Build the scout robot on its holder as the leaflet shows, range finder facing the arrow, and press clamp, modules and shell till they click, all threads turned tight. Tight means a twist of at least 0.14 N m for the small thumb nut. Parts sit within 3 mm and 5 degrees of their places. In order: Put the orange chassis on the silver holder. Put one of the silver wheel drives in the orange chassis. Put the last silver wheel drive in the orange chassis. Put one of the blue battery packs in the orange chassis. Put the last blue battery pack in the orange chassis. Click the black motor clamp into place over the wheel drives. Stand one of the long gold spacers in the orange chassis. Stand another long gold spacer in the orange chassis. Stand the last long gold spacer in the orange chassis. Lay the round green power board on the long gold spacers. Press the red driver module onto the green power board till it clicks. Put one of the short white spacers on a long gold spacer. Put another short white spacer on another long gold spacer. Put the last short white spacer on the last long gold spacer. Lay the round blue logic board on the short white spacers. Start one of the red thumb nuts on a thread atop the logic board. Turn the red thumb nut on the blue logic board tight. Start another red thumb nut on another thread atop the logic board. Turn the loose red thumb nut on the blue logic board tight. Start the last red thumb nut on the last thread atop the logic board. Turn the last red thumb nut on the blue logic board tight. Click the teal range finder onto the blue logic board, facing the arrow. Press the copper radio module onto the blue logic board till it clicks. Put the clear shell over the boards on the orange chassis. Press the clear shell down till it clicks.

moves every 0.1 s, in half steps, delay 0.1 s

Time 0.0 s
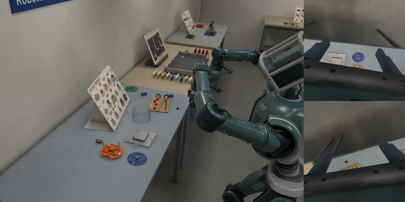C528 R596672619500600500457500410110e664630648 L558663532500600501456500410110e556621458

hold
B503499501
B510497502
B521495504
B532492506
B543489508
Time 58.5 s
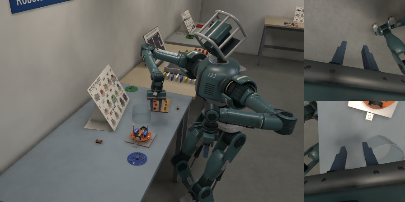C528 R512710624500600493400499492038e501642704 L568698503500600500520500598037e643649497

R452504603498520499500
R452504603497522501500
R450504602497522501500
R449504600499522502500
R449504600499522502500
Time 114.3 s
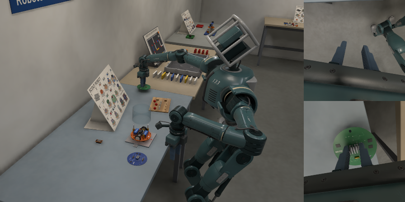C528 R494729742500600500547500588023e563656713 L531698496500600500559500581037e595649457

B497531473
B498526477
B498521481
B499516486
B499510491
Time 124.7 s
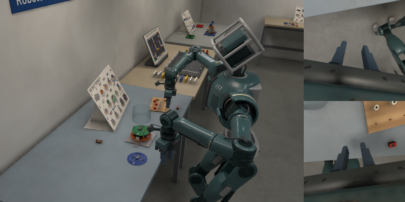C528 R538718651499600500519500598029e589648709 L523698489500600500566500575037e584649445

R561514588500494500500
R557514583501494498500
R548512569501496498500
R537508549
R518504527
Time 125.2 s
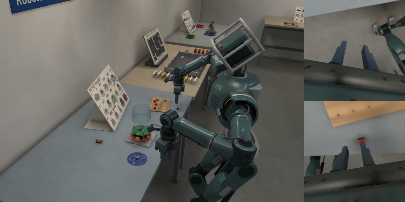C528 R552722672499600500514500599029e616656712 L523698489500600500566500575037e584649445

R506502509
hold
hold
R500520500500498500500
R500540500
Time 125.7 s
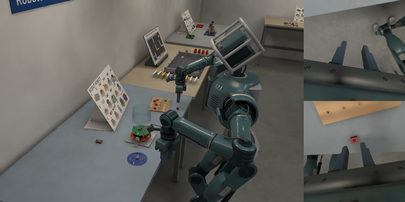C528 R554723674499600500514500599029e618656712 L523698489500600500566500575037e584649445

R501550498
R501548498501500498500
R502542501
R500532500
R500518500
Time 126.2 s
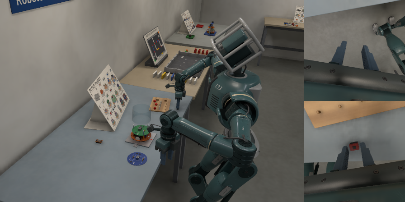C528 R554735674501600501513499599029e613656712 L523698489500600500566500575037e584649445

hold
hold
hold
R500500500500500500471
hold
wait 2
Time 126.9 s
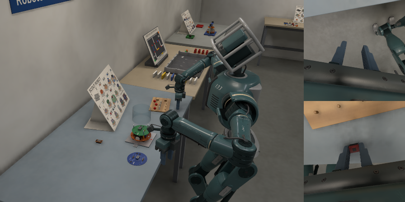C528 R554736674500600501513499599022e613656712 L523698489500600500566500575037e584649445

hold
hold
R497490493
R491470484
R477460463500502500500
R460462434500504500500
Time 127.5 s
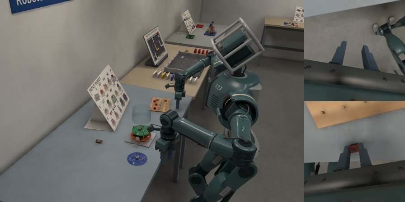C528 R552731670500600500514500599021e610655712 L523698489500600500566500575037e584649445

R446468412500506500500
R443472406e378470477
R442472405497506501500e376466462
R442472405497506501500
R443472406500506500500
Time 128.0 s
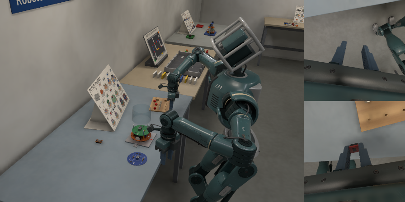C528 R537723646501600500519500598021e579648705 L523698489500600500566500575037e584649445

R443470406500506500500
R443472406500506500500
R443472406499506502500
R443472406499506502500e424482424
R443470406e429480416
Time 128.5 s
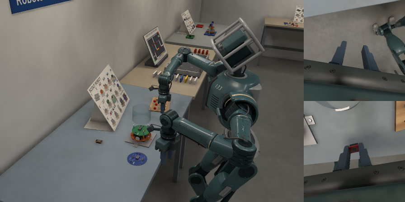C528 R522715622501600501524499597021e555643687 L523698489500600500566500575037e584649445

R443470406499504502500e438484414
R443472406499506502500e444492411
R443472406498506499500e451492409
R445472407498506499500
R445478410499506502500
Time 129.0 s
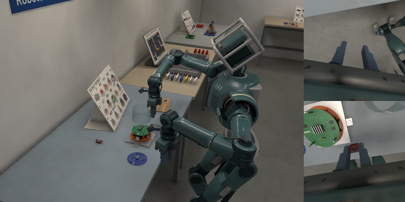C528 R508708597502600500529499596021e540640663 L523698489500600500566500575037e584649445

R448492416501506503500
R458514433
R475538459
R488554485
R497554498
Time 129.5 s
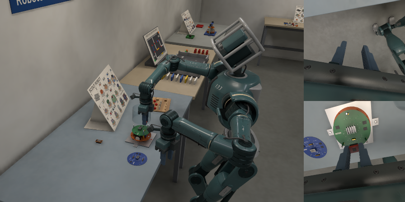C528 R499713582501600500531499595021e535645646 L523698489500600500566500575037e584649445

R499540502
R500520500
hold
hold
hold
R501502503500504500500
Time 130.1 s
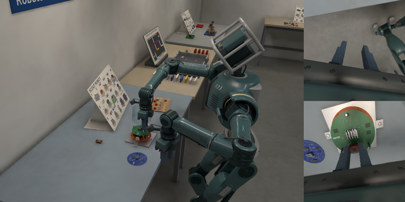C528 R499718582501600500532500595021e535648646 L523698489500600500566500575037e584649445

R501504503500506500500
R501512503
R500516500
R500518500
R500522500
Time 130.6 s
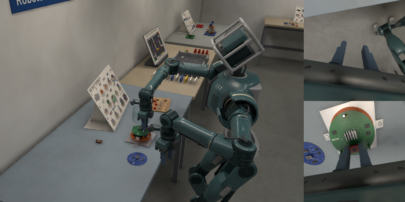C528 R499720582501600500534500594021e535649646 L523698489500600500566500575037e584649445

R500528500
R500530500
R502526501
R502524501
R502514501
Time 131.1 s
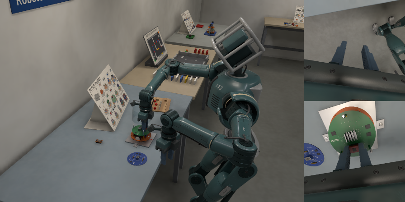C528 R499722582500600500534500594021e535649646 L523698489500600500566500575037e584649445

R502502501
R500496500
R500492500
R500490500
hold
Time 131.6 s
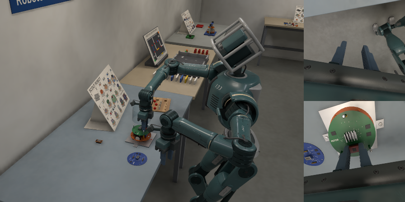C528 R499720582501600500534500594021e535649646 L523698489500600500566500575037e584649445

hold
hold
R500506500
R500510500
R500510500
hold
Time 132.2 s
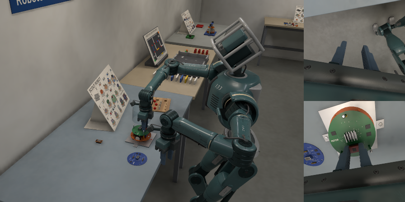C528 R499721582501600500534500594021e535649646 L523698489500600500566500575037e584649445

hold
R500502500500500500510
R500502500500500500506
hold
hold
hold
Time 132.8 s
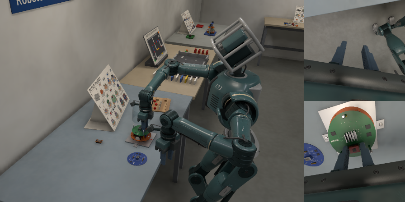C528 R499722582501600500534500594027e535649646 L523698489500600500566500575037e584649445

hold
R500480500
R502458504
R505446521500502500500
R513452545
R519472576
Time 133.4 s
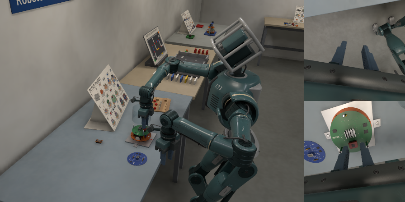C528 R500714585501600500535500594027e536644651 L523698489500600500566500575037e584649445

R526490597500502500500
R529498607
R529500607499504497500e544492592
R528502608e550490587
R526500607500502500500e555496583
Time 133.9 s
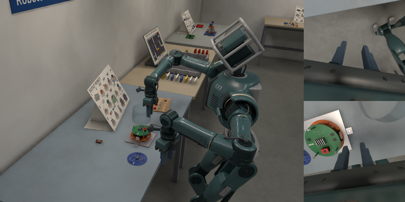C528 R506711611501600499537500593027e547641676 L523698489500600500566500575037e584649445

R529500607500502500500
R529500607
R529500607501504498500
R528500608
R528500608
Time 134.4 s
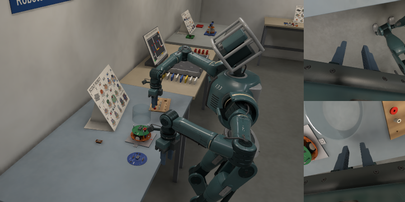C528 R514711639500600499539501592027e565643696 L523698489500600500566500575037e584649445

R529502607500502500500
R528508601502504501500e574510543
R523518591e561512532
R516532559e535514516
R509542530e513516506
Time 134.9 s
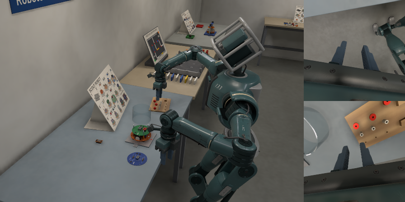C528 R520713665500600500541500591027e583647707 L523698489500600500566500575037e584648445

R503530509e500510500
hold
hold
hold
R500518500500500500492
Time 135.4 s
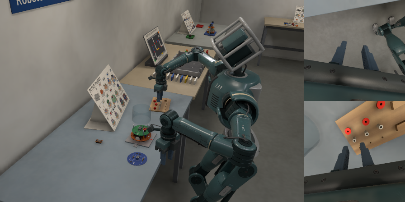C528 R521719667500600500541500591027e583648707 L523698489500600500566500575037e584648445

R501538498
R503550499
R503550499
R503544499
R500534500
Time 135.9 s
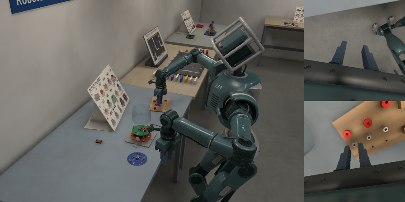C528 R522729667500600500541500591019e581651706 L523698489500600500566500575037e584648445

R500518500
R500506500
hold
hold
R500498500500500500481
hold
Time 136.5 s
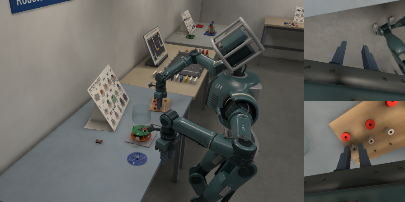C528 R521732666500600500541500591019e580652706 L523698489500600500566500575037e584648445

R500500500
hold
hold
hold
R500488500
R500468500
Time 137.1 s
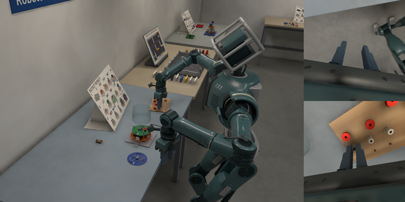C528 R522731667500600500541500591009e581652706 L523698489500600500566500575037e584648445

R497448493
R497440483e498474496
R490442462500496500500e479474488 Le500504500
R482452434501492498500
R475464408499490497500
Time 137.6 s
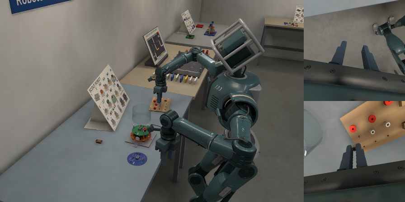C528 R519717659500600500538500592009e577646704 L523697489500600500566500575037e584649445

R474478395498488499500
R471482390499488502500
R471484390500488500500e423482438
R471484390500488500500e425482429
R472482389499488502500e429486423
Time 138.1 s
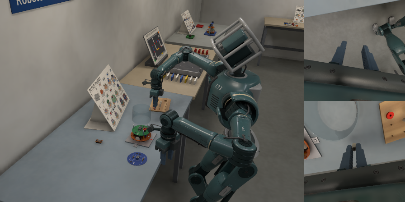C528 R512712631501600501528499596009e557642689 L523698489500600500566500575037e584648445

R473484390499488502500e436490420
R472482392498490499500e443492417
R471482390498488499500e447492411
R472484392499488502500
R472482389499488502500
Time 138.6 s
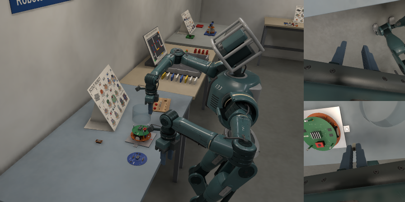C528 R505708602501600500518500598009e542640666 L523698489500600500566500575037e584649445

R473482390499488502500
R473488394500488500500
R472496399500490500500
R479512420499492502500
R490532454
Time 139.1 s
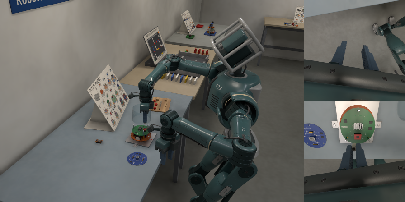C528 R498706575502600500508500600009e535642640 L523698489500600500566500575037e584649445

R496536485499498502500
R497520498
hold
hold
hold
hold
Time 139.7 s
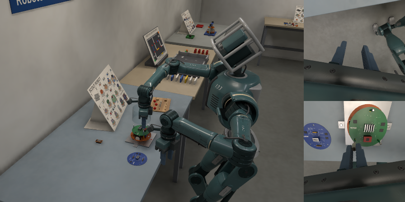C528 R498710573501600500507500600009e534645638 L523698489500600500566500575037e584649445

R501504503
R501506503
R502510501
R500514500
R500516500
R500514500
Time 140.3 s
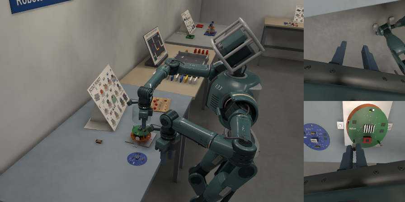C528 R498713574501600500507500600009e534646638 L523698489500600500566500575037e584649445

R500508500
hold
hold
R500516500
R500530500
